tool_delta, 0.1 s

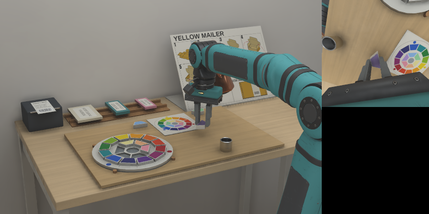R 136 606 1452, 0 100 0, -90 0 43, 24. Camera 667, 0 36 93, 100 0 0

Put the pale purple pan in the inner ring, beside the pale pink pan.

R549523491500500442476
